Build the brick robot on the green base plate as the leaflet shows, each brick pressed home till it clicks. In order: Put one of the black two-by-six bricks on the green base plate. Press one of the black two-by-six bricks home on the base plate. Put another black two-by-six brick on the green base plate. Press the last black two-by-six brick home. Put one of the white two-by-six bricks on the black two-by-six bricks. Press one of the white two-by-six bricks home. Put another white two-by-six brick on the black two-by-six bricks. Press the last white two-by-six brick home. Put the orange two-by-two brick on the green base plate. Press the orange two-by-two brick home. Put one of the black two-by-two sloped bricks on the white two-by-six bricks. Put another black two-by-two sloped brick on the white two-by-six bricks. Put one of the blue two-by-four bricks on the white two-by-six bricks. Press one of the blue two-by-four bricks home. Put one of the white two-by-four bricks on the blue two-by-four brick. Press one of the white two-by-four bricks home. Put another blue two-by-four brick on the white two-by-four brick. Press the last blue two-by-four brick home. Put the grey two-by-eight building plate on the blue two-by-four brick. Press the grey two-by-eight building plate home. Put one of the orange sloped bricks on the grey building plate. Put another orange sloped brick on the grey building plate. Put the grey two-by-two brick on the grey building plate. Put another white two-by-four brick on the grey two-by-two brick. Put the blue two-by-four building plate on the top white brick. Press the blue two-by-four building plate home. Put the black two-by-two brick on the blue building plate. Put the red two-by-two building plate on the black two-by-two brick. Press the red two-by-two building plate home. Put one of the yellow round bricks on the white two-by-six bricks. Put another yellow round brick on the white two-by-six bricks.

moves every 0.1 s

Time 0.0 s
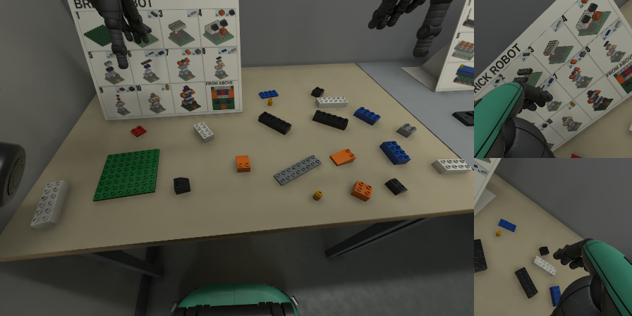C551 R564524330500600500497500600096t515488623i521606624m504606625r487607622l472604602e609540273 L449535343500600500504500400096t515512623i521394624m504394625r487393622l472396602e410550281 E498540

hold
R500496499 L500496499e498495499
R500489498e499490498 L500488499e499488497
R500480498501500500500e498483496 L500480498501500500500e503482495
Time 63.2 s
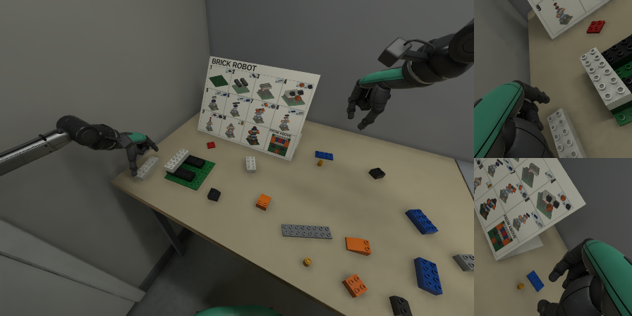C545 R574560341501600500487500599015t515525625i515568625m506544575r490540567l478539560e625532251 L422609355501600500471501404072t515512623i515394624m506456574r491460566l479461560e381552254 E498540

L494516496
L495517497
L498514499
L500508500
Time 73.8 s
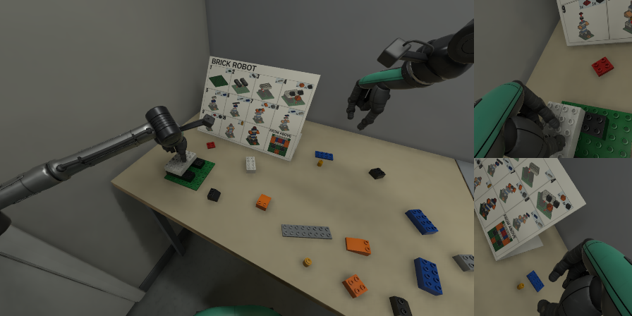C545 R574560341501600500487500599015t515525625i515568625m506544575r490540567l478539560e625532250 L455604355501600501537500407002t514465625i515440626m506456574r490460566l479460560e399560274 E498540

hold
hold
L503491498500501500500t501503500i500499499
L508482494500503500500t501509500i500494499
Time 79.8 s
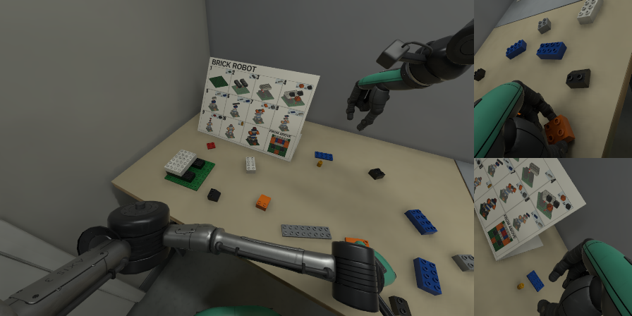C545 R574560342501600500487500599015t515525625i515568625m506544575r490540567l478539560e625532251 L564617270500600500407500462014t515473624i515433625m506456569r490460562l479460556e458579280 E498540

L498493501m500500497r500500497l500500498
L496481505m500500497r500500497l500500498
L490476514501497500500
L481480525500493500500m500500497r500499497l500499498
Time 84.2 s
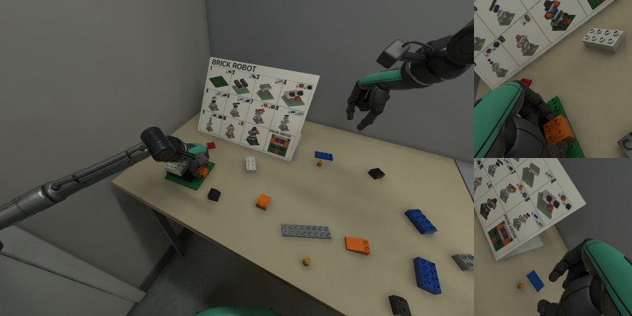C545 R574560342501600500487500599015t515525625i515568625m506544575r490540567l478539560e625532251 L469614348501600500460501408014t515473624i515433625m506455563r490457556l478458551e396566268 E498540

L499511500
L499513500
L500501501500500500500
L500500500499500500500
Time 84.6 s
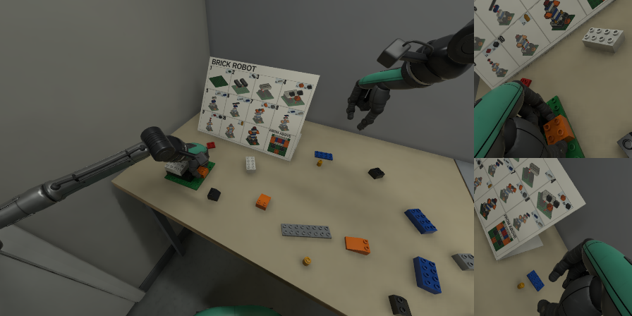C545 R574560341501600500487500599015t515525625i515568625m506544575r490540567l478539560e625532251 L469614348501600500460501408014t515473623i515433625m506455563r490457556l478458551e396566268 E498540

L500501501
hold
hold
hold
L500501500t502480494i504520494
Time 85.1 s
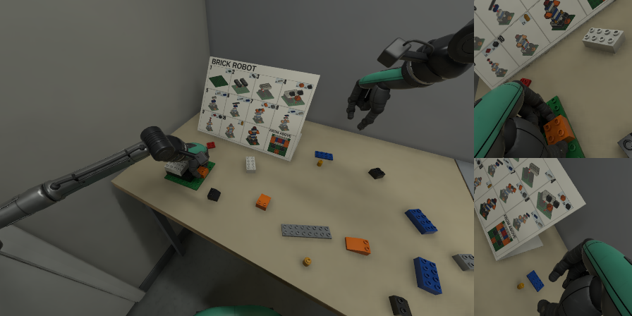C545 R574560341501600500487500599015t515525625i515568625m506544575r490540567l478539560e625532251 L469614348501600500460500408014t515473623i515433625m506455563r490457556l478458551e396566268 E498540

L499501499t500492498i501508498
Lt500501500i500499500
Li499499500
Lt500502500i500499500
Lt500502500i500499500
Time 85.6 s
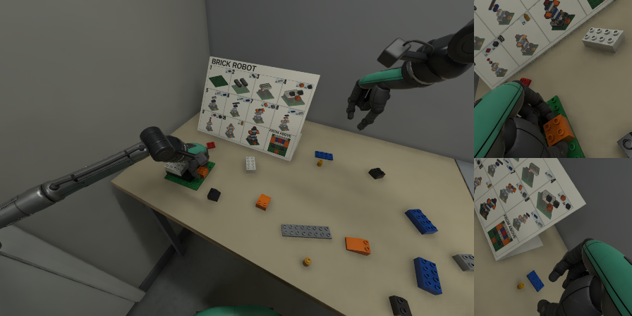C545 R574560341501600500487500599015t515525625i515568625m506544575r490540567l478539560e625532251 L469614348502600500460500408017t515475623i515430625m506455563r490457556l478458551e396566268 E498540

L500500500t500502500i500499500
Lt500502500i500499500
L500498500i500499500
L500488500
L500477500500501500500
L500481500500507500500m500500502r500501502l500501501
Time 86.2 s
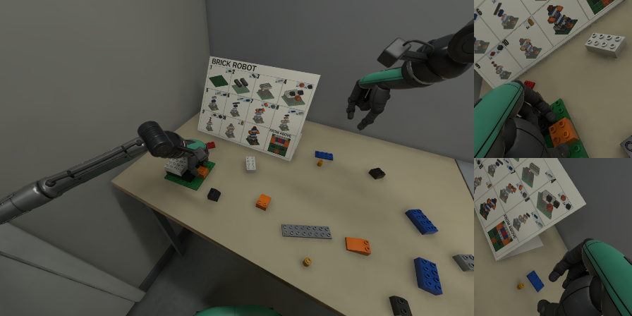C545 R574560341501600500487500599015t515525625i515568625m506544575r490540567l478539560e625532251 L469609348502600500460500408020t515477623i515429625m506455563r490457556l478458551e395565268 E498540

L500493500500513500500m500501506r500503503
L500499501500518500500t500501501r500502506l500501504
L500500501501521500500i500499500m500500506r500501504l501503505
L500499500501523500500m500500506r500500503l501501506
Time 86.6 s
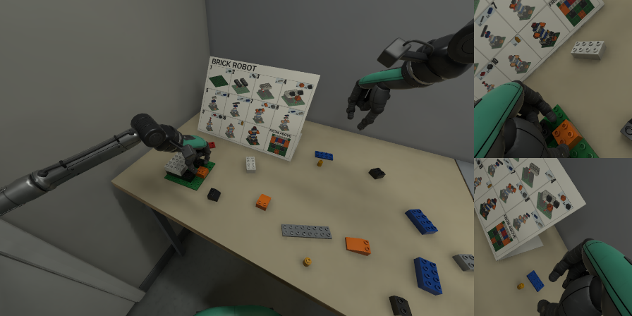C545 R574560341501600500487500599015t515525625i515568625m506544575r490540567l478539560e625532251 L470608348501600500438500422020t515478624i515429625m506456569r490460561l478460554e395563269 E498540

L500499500501524500500m500500502r500500502
L500499500500523500500m500500502r500500502l500499503
L500500500500522501500m500500502r500500502l500500502
R500500500 L501500501501520501500r500500502
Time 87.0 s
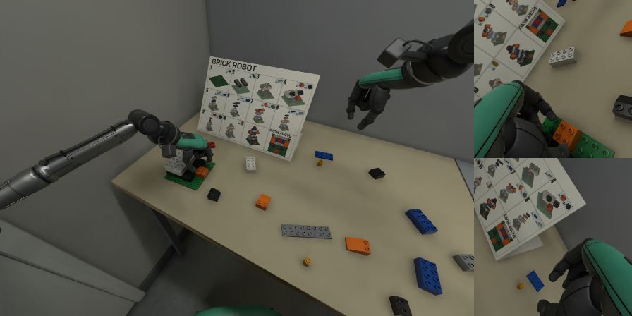C545 R574560341501600500487500599015t515525625i515568625m506544575r490540567l478539560e625532251 L470608348500600500415500448021t515478624i515428625m507457573r490460564l478460559e397562271 E498540

L500499501501517500500r500500502
L500499500500511500500r500500502
hold
hold
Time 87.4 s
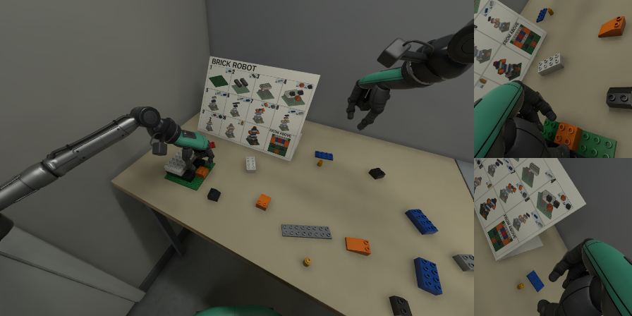C545 R574560341501600500487500599015t515525625i515568625m506544575r490540567l478539560e625532251 L470607348500600500407500463021t515478624i515428625m507457574r490460566l478461559e399562273 E498540

hold
hold
Lt500495500i500504500
Lt500489500i500510500
Lt500488500i501511500
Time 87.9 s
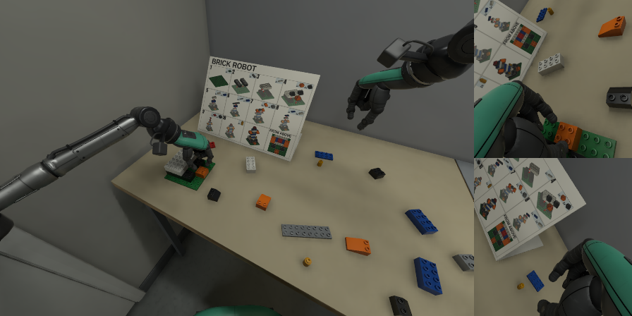C545 R574560341501600500487500599015t515525625i515568625m506544575r490540567l478539560e625532251 L470607348500600500407500463011t515471625i515434625m507457574r490460566l478461559e399562273 E498540

Lt500493500
Lt501494498i501506498r500500499
Lt500499500i500501500r500499500
Lt500499500i500501500r500499500
Lt500491497i501509497m500500498r500500499l501500499
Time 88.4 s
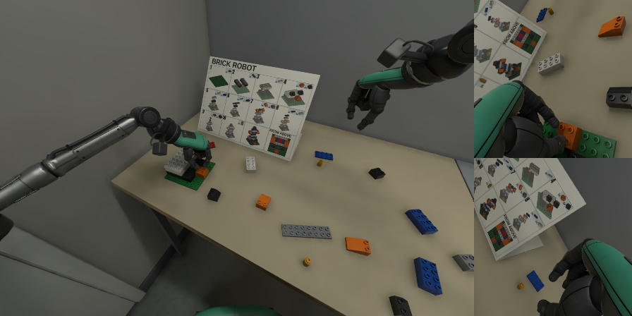C545 R574560341501600500487500599015t515525625i515568625m506544575r490540567l478539560e625532251 L470607348500600500407500463002t515465624i516440625m507457574r490459566l478461559e399562273 E498540

Lt499500500i500499500m499500500r500501500l501500500
Lt500499500i500499500
Lt501492497i501506498m500500499r500500499l500500499
Lt502481492i503518492m500500497r500500497l500500497
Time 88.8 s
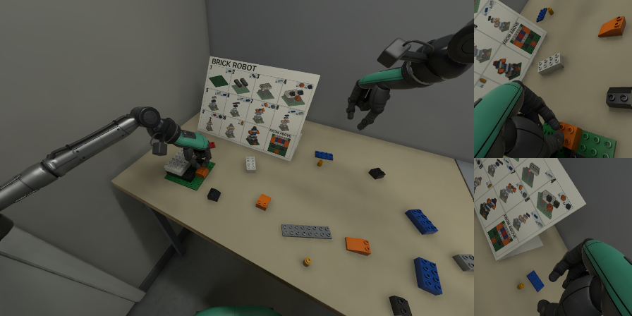C545 R574560341501600500487500599015t515525625i515568625m506544575r490540567l478539560e625532251 L470607348500600500407500463000t516458622i517446623m506456573r490460565l479461559e399562273 E498540

Lt500503502i499495502m500500501r500500501l500500501
Lt500506502i499494502m500500502r500500502
Lt501495499i501504499m500500501r500499500l500500501
Lt500504501i500499501m500500501r500500501l500500501
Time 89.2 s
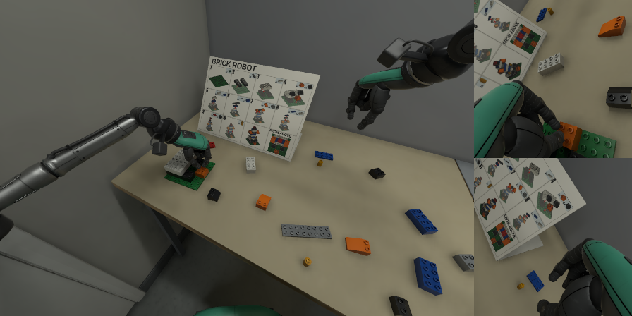C545 R574560341501600500487500599015t515525625i515568625m506544575r490540567l478539560e625532251 L470607348500600500407500463000t516459623i517445623m506456574r490460565l479461559e399562273 E498540

Lt500495499i500504499m500500499r500500499l500500499
L499502500t499506502i499495502m500500501r500500501l500500501
L498504500500501500500i499498501
L499505500
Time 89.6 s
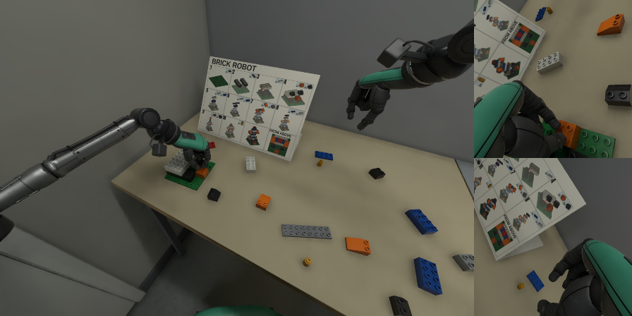C545 R574560341501600500487500599015t515525625i515568625m506544575r490540567l478539560e625532251 L469609348500600500407500464000t515463624i516442625m506456574r490460566l479461560e399563273 E498540

L500505499t500502500
L500505499
L500506499
L500509499
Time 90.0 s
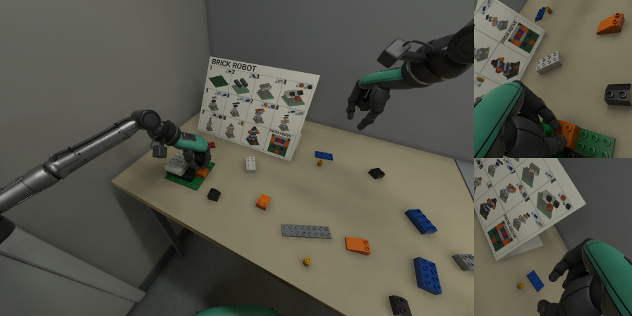C545 R574560341501600500487500599015t515525625i515568625m506544575r490540567l478539560e625532251 L470609348500600501407500464001t515466624i516443625m506456574r490460566l479461560e399563273 E498540

L499511499
L499513499i500498501
L499516499t501497500
L498518499
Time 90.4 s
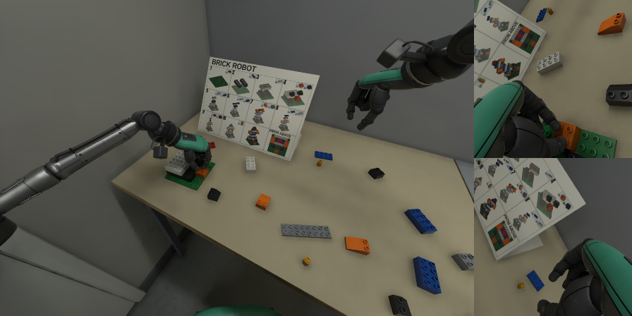C545 R574560342501600500487500599015t515525625i515568625m506544575r490540567l478539560e625532251 L470610349501600501407502464002t515468625i516445624m506456574r490460566l479461560e399564273 E498540

L499501501500500500500i499495502
Lt500495499
Lt500496499i499496501
Li500499500
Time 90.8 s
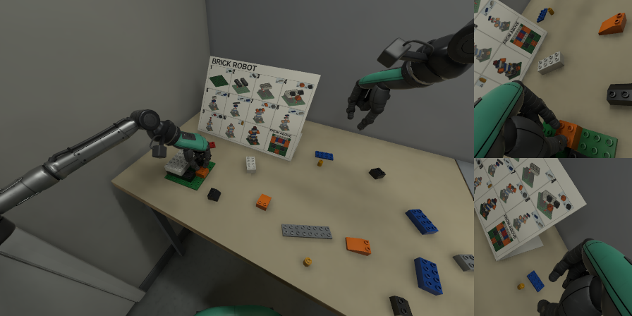C545 R574560341501600500487500599015t515525625i515568625m506544575r490540567l478539560e625532251 L470609349501600501407502464002t516466625i516441626m506456575r490460566l479461560e399564272 E498540

Lt499495498
hold
L501500500t499498498i500498499
L502491499499498500500t499504498i499491499
L503482497500494500500t499513499i499485499
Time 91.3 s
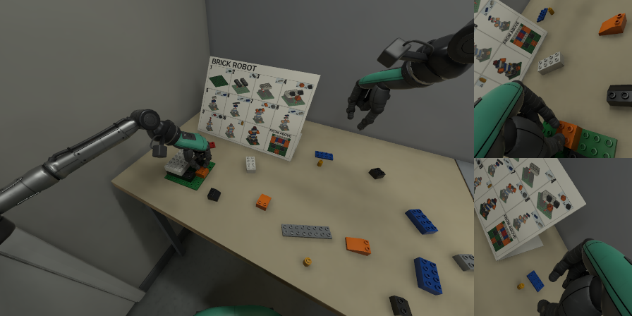C545 R574560341501600500487500599015t515525625i515568625m506544575r490540567l478539560e625532251 L470608348501600501407501463002t515464623i516439625m506456575r490460566l479461560e399563272 E498540

L505483491500488500500t500518501i499484500
L508490485500482500500i500490500
L511497480499478500500
L513500477499475500500
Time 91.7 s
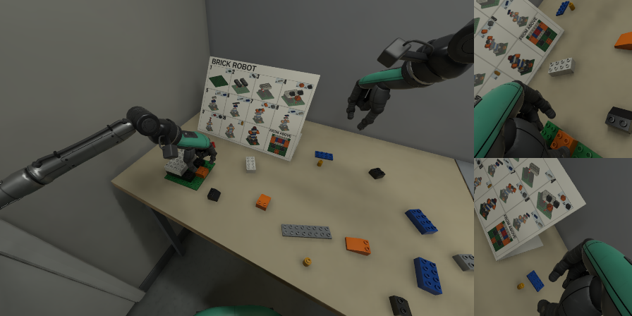C545 R574560341501600500487500599015t515525625i515568625m506544575r490540567l478539560e625532251 L473603343501600501420501441026t515482624i515424625m506456575r490460566l479461560e395562269 E498540

L514503475499472500500
L515505474500472500500
L514506477500474500500
L512507481500476500500
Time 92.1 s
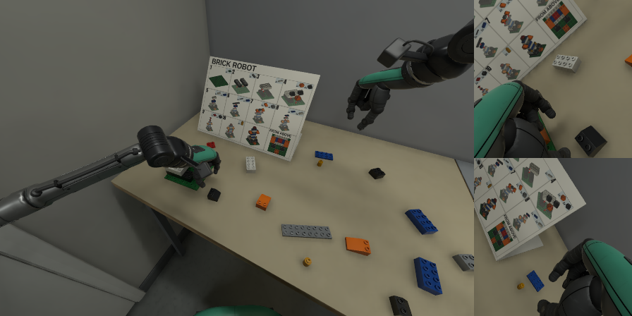C545 R574560341501600500487500599015t515525625i515568625m506544575r490540567l478539560e625532251 L479605332500600502450502413028t515483624i515423625m506456575r490460566l479461560e394565266 E498540

L509511486499480500500e510511503
L506513490499485500500
L503508496500492500500
hold
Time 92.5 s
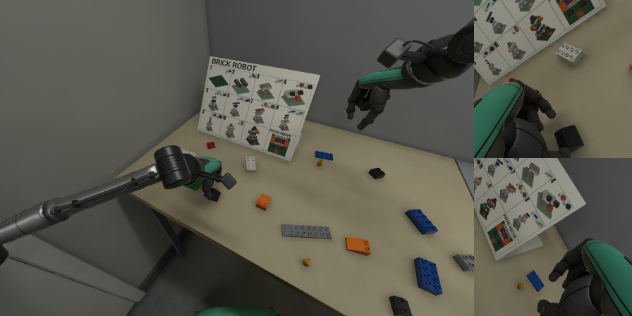C545 R574560341501600500487500599015t515525625i515568625m506544575r490540567l478539560e625532251 L482609328500600502471502404028t515483624i515423625m506456575r490460566l479461560e397570266 E498540

hold
L499501499
L497508498499500501500
L495515497498501501500
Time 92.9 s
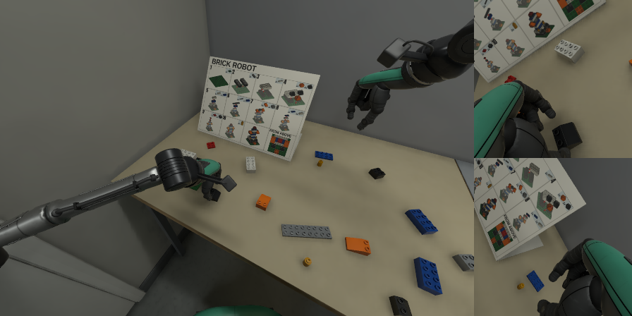C545 R574560341501600500487500599015t515525625i515568625m506544575r490540567l478539560e625532251 L481612327500600501471500404028t515483624i515423625m506456575r490460566l479461560e397570266 E498540

L496516498
L498514499
L500508499
hold
